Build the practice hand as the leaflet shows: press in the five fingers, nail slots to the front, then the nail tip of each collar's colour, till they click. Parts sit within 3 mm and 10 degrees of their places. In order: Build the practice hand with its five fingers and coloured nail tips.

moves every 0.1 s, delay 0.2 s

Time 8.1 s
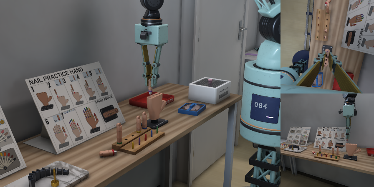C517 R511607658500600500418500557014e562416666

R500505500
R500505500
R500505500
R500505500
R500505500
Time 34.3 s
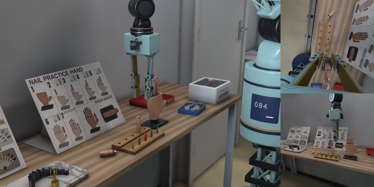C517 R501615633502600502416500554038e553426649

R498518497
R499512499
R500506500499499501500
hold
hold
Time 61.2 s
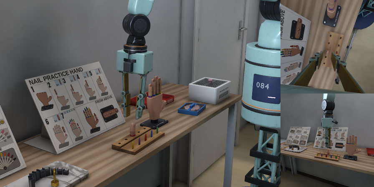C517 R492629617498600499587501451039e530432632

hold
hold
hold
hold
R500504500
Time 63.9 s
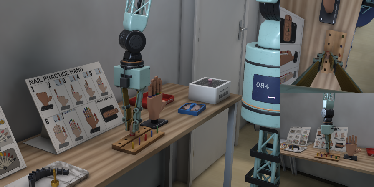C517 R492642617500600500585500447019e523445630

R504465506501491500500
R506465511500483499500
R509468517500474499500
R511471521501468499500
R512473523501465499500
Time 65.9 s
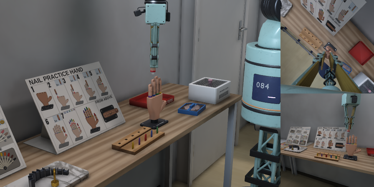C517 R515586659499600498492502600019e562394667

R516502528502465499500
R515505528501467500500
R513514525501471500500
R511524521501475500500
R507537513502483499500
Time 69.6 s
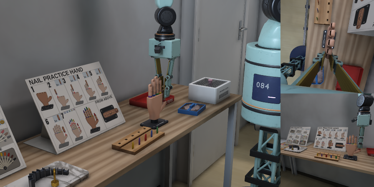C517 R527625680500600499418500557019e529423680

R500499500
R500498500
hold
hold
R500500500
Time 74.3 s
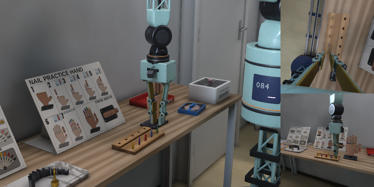C517 R518639629501600500415500553022e527437632

R500505501
R500509501
R499514500
R500515500500500501500
R500512500
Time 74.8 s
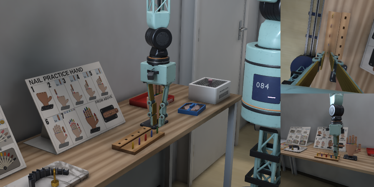C517 R517642629501600500415500553022e526439632

R500507500
hold
hold
hold
R500500500500500500478
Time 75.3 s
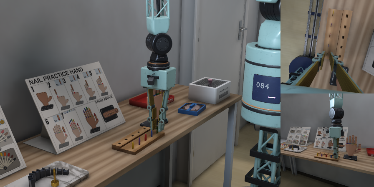C517 R517646629500600500415500553022e523444631

hold
hold
hold
hold
hold
hold
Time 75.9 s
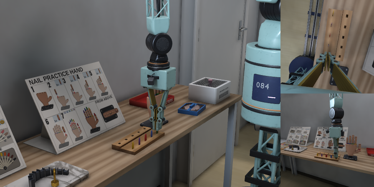C517 R517646629500600500415500553000e523444631

hold
R500497500
R500492500
R501482501
R501472502
R501462506
R500457512500500499500
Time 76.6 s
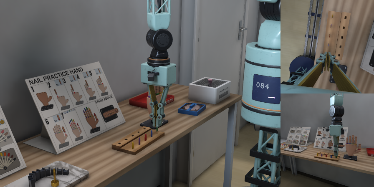C517 R518641629499600500415499553000e525440632

R500455519
R500455524500501499500
R501456527
R502456528501501499500
R502456527501502499500
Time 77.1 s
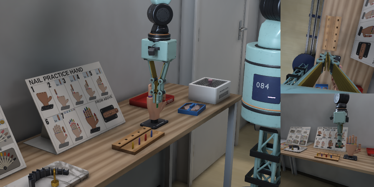C517 R518617638499600499416500554000e538419644

R501456528
R501459530
R501464532502501498500
R501475534502502499500
R501486533
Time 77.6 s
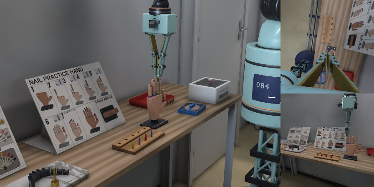C517 R519594653499600498417500555000e556399661

R500500524501501499500
R500509514
R499512505
R499509501
R500504500
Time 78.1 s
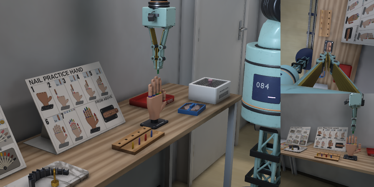C517 R519591666501600499418501557000e560395671

hold
hold
hold
hold
R500501501
R499503501
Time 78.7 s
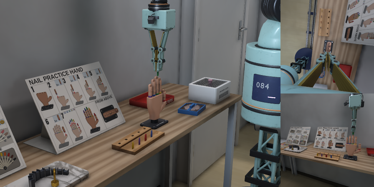C517 R519593666500600500418500557000e558397670

R498503501
R498502501
R499502501
R499504501
R500505500
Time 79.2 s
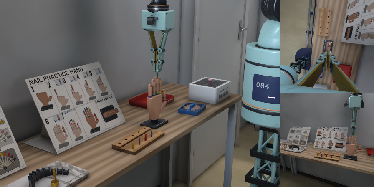C517 R518594666500600500418501557000e556398671

R500505500
R500505500
R500506500
R500506500
R500507500
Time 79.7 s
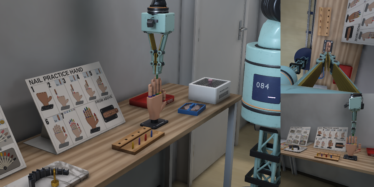C517 R518596666500600500418500557000e554399671

R500508500
R500508500
R500506500
hold
R500504500
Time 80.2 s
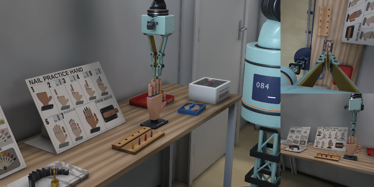C517 R518598666500600500418500557000e552401670

R500502500
R500501500
hold
hold
R500501500500500500516
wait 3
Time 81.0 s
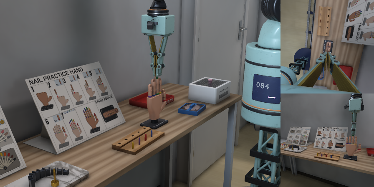C517 R518598666500600500418500557009e552401670

R500499500
hold
hold
hold
R500494500
R500487498
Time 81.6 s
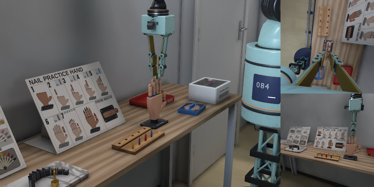C517 R518598666500600500418500557022e552401670

R499481492
R498483483
R496495474
R495509466500499500500
R493524464500498500500
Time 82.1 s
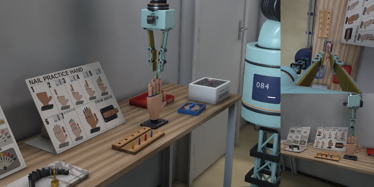C517 R518592663500600500418500557022e559396668

R494532464
R495536465
R495536466499499500500
R495536466
R495537465498499501500
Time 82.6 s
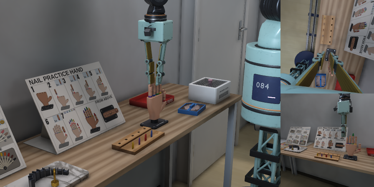C517 R515604644501600501417500556022e548407653

R495537465
R495535466498499501500
R495535470498499501500
R497534475
R498530484
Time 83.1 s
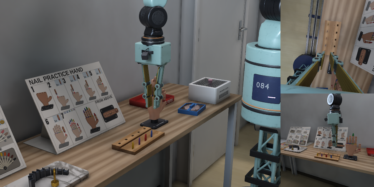C517 R512623626501600501416500554022e537424635

R499525492499499501500
R500518497
R500511499
R500505500
hold
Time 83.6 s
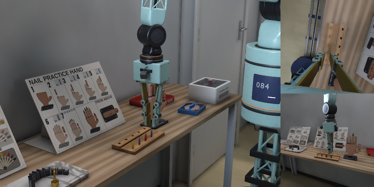C517 R511638618501600501415500553022e529437626

hold
hold
hold
R500504500
R500509500
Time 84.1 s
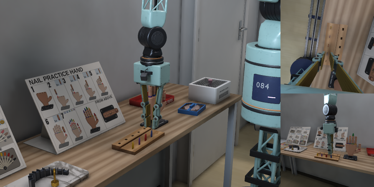C517 R511639618500600500415500553022e528438626

R500514500
R500515500
R500512500
R500507500
R500502500499500501500
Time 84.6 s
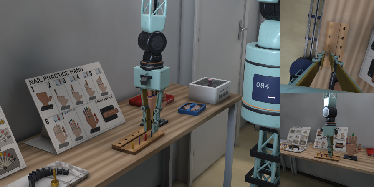C517 R511644618500600500415500553022e526443625

hold
hold
R501500500500500500478
hold
R500500500
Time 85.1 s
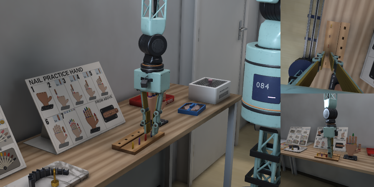C517 R511646618499600500415500553022e525444624

hold
hold
hold
hold
hold
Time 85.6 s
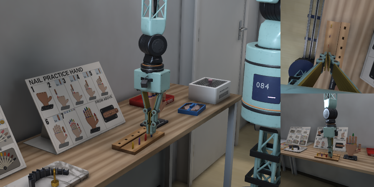C517 R511646618499600500415500553001e525444624

R500497500
R500492500
R500483501
R500473502
R501464507
R502460514500501499500
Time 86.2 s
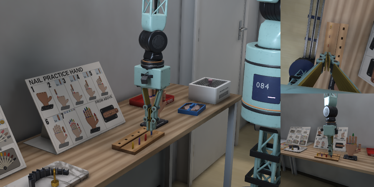C517 R511641618499600500415499553000e527441625

R502459522
R503459528500501499500
R503460532501502499500
R503461533
R503461533
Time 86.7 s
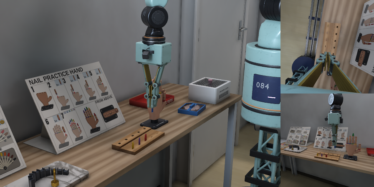C517 R512619629498600499416499554000e538422638

R503460533501501498500
R503460533
R503462533501501499500
R503465533502501499500
R503470532502502499500
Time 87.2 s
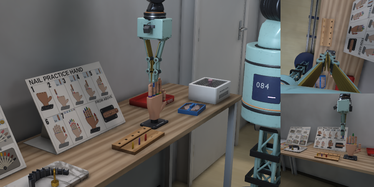C517 R514598646499600498417500556000e552403656

R502485526
R502501519
R500513510
R500517504
R500515500
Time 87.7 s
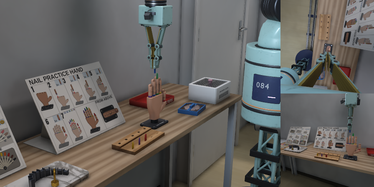C517 R515589660500600499418500557000e561395667

R500510500
hold
hold
R500500500
hold
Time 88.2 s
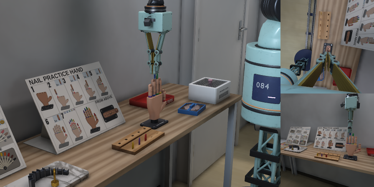C517 R515594660500600500418500557000e555399666

hold
R500501500
R499503501
R498504501
R498503501
R499503501
R500504501
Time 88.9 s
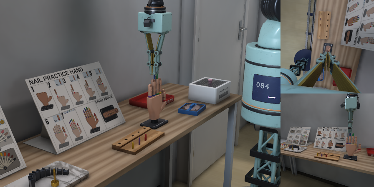C517 R514596661500600500418500557000e554400666

R500505500
R500505500
R500505500
R500505500
R500506500
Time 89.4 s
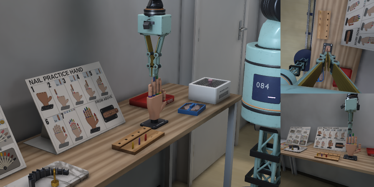C517 R514598661500600500418500558000e552401666

R500507500
R500508500
R500508500
R500506500
R500505500
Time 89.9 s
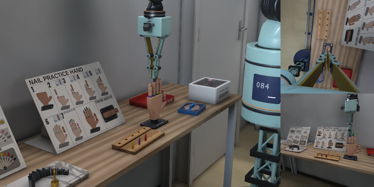C517 R514600661500600500418500558000e550403666

R500504500
R500502500
R500501500
hold
hold
R500501500500500500516
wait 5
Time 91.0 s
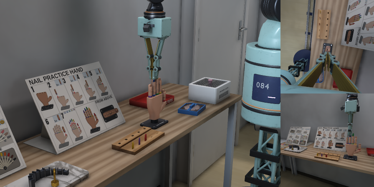C517 R514600661500600500418500558000e550403666

hold
hold
hold
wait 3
R500493500
R500485499
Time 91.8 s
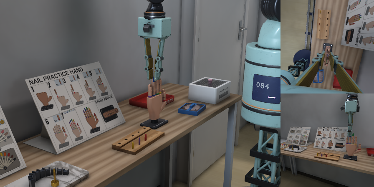C517 R514601661500600500418500557022e550403666

R500479494
R497480486
R496493475
R494510467500499500500
R493524463
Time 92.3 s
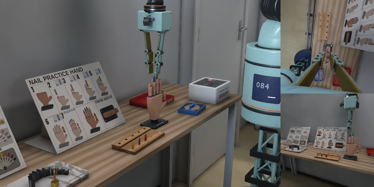C517 R514593658499600500418500558022e556398665

R493531462499498500500
R493534461
R493535461499499500500
R494534461499499500500
R494534462
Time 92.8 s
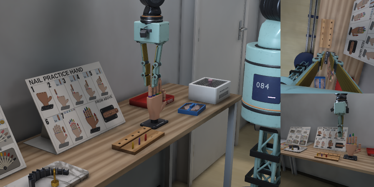C517 R510605639500600501417500556022e547408649

R494535462498499501500
R493535462
R494534466498498501500
R496533472
R497530481
